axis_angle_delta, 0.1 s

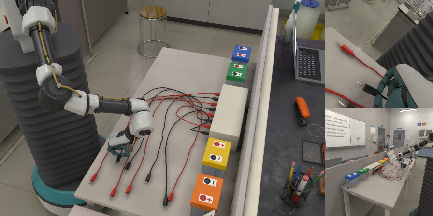R 156 -531 20, 1 -1 -100, -75 66 -1, 0, tips 17 36 106, 20 53 107, 7 45 62, -10 42 56, -22 42 51. Base. Camera -25 -1337 1019, 31 67 -67, 91 -41 0

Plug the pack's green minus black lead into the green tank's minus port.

position: 3.3 0.8 3.0; rotation: -0.11 -0.44 -0.89 5.6; thumb: 0.1 0.4 -0.2; index: 0.0 -0.5 -0.2; middle: 0.0 0.0 0.0; ring: 0.0 0.1 0.0; little: 0.0 0.0 0.0
base: 0.0 0.0 0.0
